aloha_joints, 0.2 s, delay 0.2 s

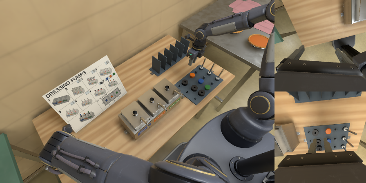R joints 28 37 17 93 -38 52 9, 486 -342 177, 0 1 -100, 0 -100 -1, 24. L joints 9 9 -25 101 -14 60 -48, 359 447 303, 0 0 -100, -35 -94 0, 110. Torso joints 588. Base. Camera 157 346 906, 45 -32 -83, -64 -76 -5
[0.154, 0.164, -0.438, 1.756, -0.250, 1.054, -0.830, 1.00, 0.490, 0.645, 0.293, 1.626, -0.662, 0.905, 0.154, 0.22, 0.588, 0.000, 0.000, 0.000]

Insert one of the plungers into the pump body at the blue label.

[0.153, 0.163, -0.438, 1.756, -0.251, 1.055, -0.829, 1.00, 0.689, 0.753, 0.291, 1.374, -0.627, 0.954, -0.145, 0.22, 0.587, 0.000, 0.000, -0.001]
